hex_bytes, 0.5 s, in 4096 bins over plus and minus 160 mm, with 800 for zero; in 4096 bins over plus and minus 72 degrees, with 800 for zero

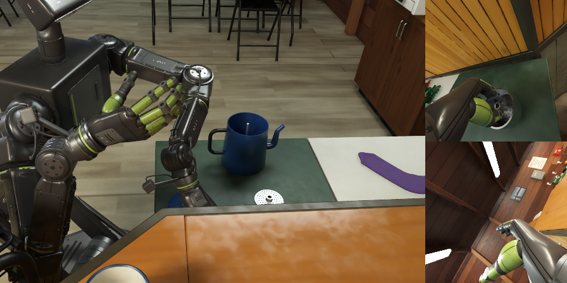R -88 348 617, 52 -47 72, 69 -26 -67, 96, tips 15 -12 123, 21 106 124, 4 106 125, -13 107 122, -28 104 102. L 4 847 683, -1 100 0, -68 -1 73, 11, tips 15 -33 125, 24 -58 125, 7 -58 125, -10 -41 61, -22 -40 55. Base. Camera 909, 3 61 79, 100 -6 0

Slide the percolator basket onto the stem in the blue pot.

8028007FC8008008000008008008008008008008008008008008008008008008006A88A3287804800792FFF800800800800800800800800800800800800800800800800800800
